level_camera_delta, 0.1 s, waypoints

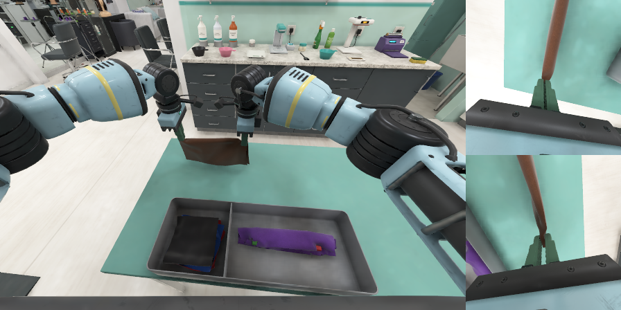R 40 382 440, 0 100 9, 10 -9 99, 9. L -186 382 464, 1 100 9, -10 9 -99, 2. Base. Head 0 46. Camera 1348, 0 72 70, 100 0 0

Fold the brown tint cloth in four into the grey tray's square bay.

R500510500500500500499 L500510500500500500501 B500500500 E498500
